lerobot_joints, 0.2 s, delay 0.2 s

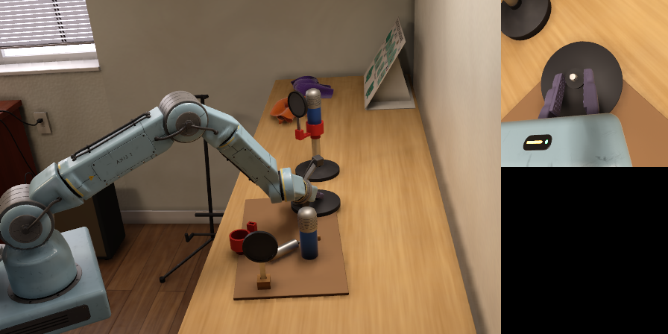R joints 2 63 2 81 113 33 27, 802 66 46, 73 41 -55, 49 -87 0, 29. Torso joints 528. Base. Camera 167 -1253 851, 29 85 -43, 93 -36 -10
{"j1.pos": 2.3, "j2.pos": 62.8, "j3.pos": 1.8, "j4.pos": 80.9, "j5.pos": 112.5, "j6.pos": 33.4, "j7.pos": 27.3, "grip.pos": 41, "t1.pos": 527.6, "forward.pos": 0.0, "left.pos": 0.0, "turn_left.pos": 0.0}

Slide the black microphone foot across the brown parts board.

{"j1.pos": 2.5, "j2.pos": 61.2, "j3.pos": 2.0, "j4.pos": 81.8, "j5.pos": 112.0, "j6.pos": 33.6, "j7.pos": 27.8, "grip.pos": 11, "t1.pos": 528.5, "forward.pos": -0.1, "left.pos": 0.1, "turn_left.pos": 0.0}
